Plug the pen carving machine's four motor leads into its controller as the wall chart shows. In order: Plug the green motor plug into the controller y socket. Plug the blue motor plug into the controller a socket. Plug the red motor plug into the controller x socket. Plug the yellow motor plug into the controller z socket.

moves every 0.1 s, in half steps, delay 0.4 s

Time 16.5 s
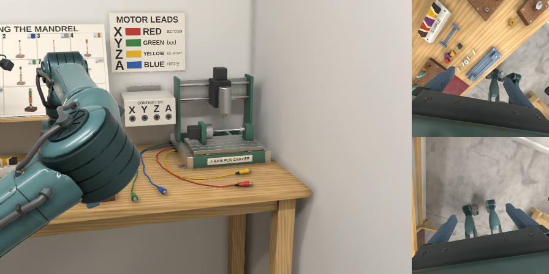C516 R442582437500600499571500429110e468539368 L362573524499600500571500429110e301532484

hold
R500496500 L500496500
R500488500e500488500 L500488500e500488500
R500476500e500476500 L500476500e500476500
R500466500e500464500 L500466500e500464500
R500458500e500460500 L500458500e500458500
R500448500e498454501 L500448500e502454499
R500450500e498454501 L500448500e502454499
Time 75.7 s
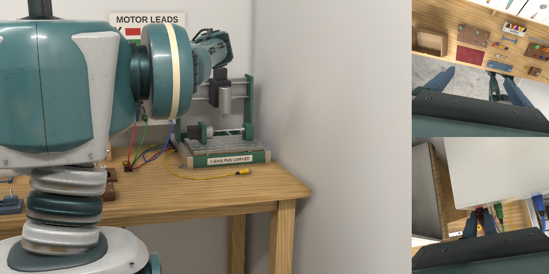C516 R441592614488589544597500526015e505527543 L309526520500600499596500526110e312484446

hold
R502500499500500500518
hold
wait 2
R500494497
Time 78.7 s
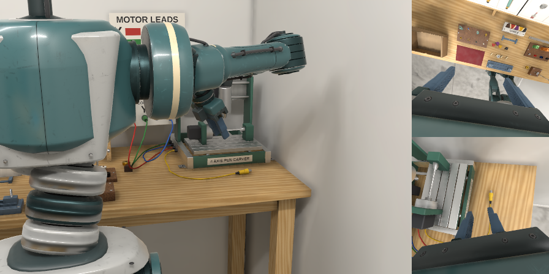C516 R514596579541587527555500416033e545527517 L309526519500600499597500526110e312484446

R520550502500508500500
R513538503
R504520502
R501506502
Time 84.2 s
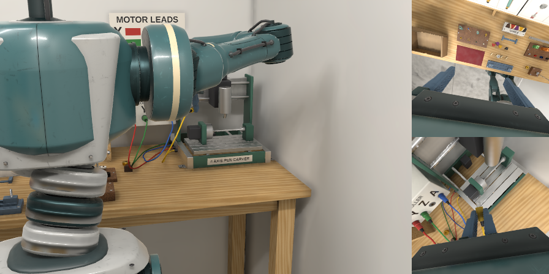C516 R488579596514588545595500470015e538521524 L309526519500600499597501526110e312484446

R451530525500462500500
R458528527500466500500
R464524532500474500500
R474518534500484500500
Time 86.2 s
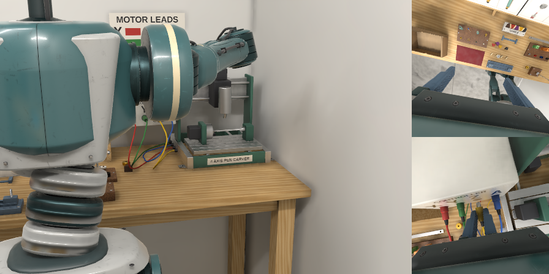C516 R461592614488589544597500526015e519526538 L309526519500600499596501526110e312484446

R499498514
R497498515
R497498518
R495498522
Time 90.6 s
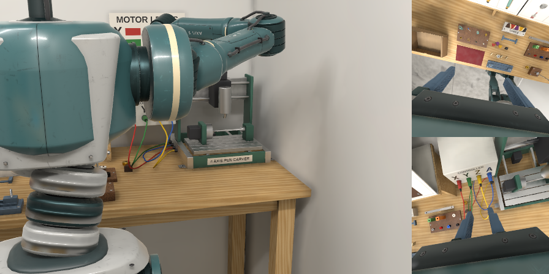C516 R465564586489590542597500526033e535517526 L309526519500600499597500526110e312484446

hold
R500500500
hold
hold
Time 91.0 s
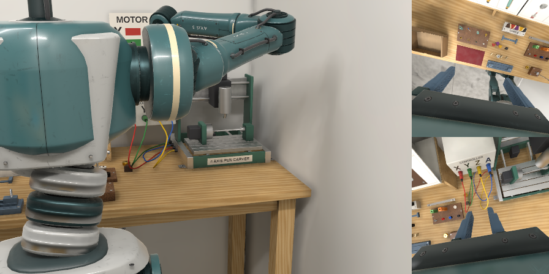C516 R466560577489590541597500526033e540515521 L309526519500600499596500526110e312484446

hold
hold
hold
hold
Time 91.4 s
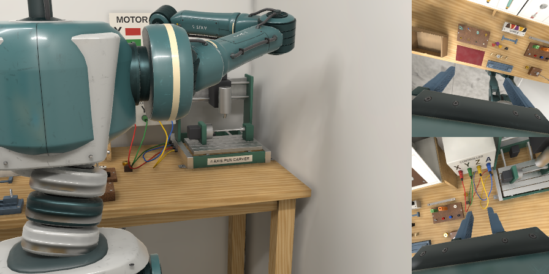C516 R466560576489590541597500526033e540515521 L309526519500600499596501526110e312484446

hold
hold
hold
hold
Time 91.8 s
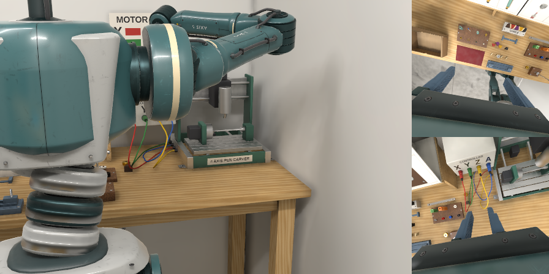C516 R466560577489590541597500526033e540515521 L309526519500600499596500526110e312484446

done
